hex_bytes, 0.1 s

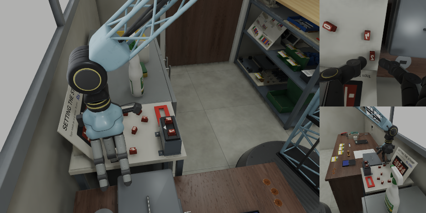R -141 541 400, 6 100 -2, 21 -3 -98, 25, tips 0 -25 176, 30 125 157, 0 23 178, -30 122 159. Camera 598, 0 68 73, 100 1 0

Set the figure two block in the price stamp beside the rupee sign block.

7FE8038287F97F680ED798008138008008008008007F4800800800800
